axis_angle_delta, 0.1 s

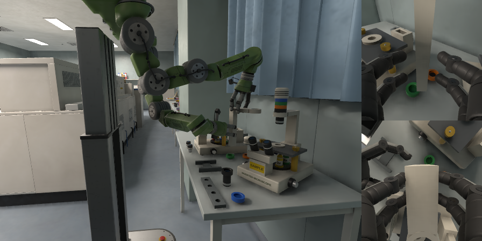R 548 -18 1082, -17 19 -97, 75 66 -1, 37, tips 18 -26 146, 18 27 146, -18 27 146, -18 -26 146. L 500 -26 978, 74 62 -25, 64 -77 0, 42, tips 19 29 146, 18 -29 146, -18 -29 146, -18 29 147. Base. Camera 164 -934 1195, 10 98 -17, 99 -10 -2

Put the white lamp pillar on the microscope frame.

right position: 0.0 0.0 0.2; gripper: 2.2; thumb: 0.0 3.2 -1.5; index: 0.0 -4.6 -2.5; middle: 0.0 -4.7 -2.6; ring: 0.0 4.5 -2.5
left position: -2.0 -1.8 0.7; rotation: 0.16 -0.10 0.98 0.2; gripper: 4.2; thumb: 0.0 0.0 0.0; index: 0.0 0.0 0.0; middle: 0.0 0.0 0.0; ring: 0.0 0.0 -0.1
base: 0.0 0.0 0.0
